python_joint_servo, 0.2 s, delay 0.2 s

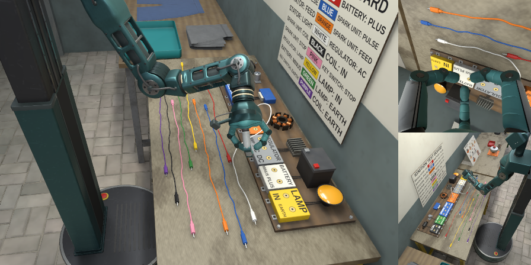R joints 19 22 92 -52 -93 -99, 491 -270 130, 19 -29 -94, 33 92 -22, 23, tips 0 -20 136, 17 10 136, -18 10 137. Torso joints 746. Base. Camera 233 -894 755, 13 75 -65, 99 -14 3
arm.servo_j([0.340, 0.388, 1.599, -0.908, -1.615, -1.723])
arm.gripper.move(0.023)
arm.move_thumb(0.000, -0.020, 0.136)
arm.move_index(0.017, 0.010, 0.136)
arm.move_middle(-0.018, 0.010, 0.137)
torso.move(0.746)
base.move(0.000, 0.000, 0.000)

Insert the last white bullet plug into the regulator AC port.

arm.servo_j([0.399, 0.358, 1.457, -1.043, -1.304, -1.826])
arm.move_middle(-0.017, 0.010, 0.137)
